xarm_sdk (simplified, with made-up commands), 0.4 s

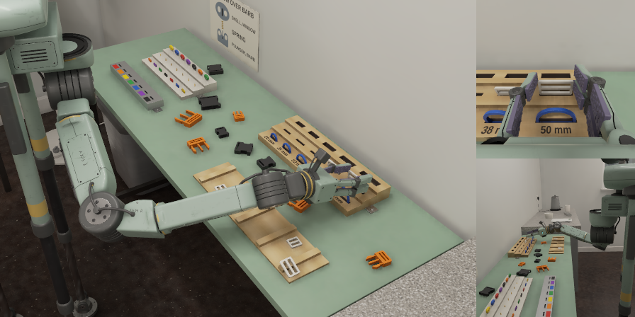R 836 -344 65, 93 28 -24, 29 -96 -1, 56. Base. Camera 306 -1285 901, 21 77 -60, 97 -26 0
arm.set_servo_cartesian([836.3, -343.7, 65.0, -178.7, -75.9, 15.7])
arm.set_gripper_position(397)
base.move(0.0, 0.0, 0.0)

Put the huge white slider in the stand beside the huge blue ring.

arm.set_servo_cartesian([836.2, -344.0, 58.7, -178.7, -75.9, 15.6])
arm.set_gripper_position(341)
base.move(-0.2, -0.1, 0.0)
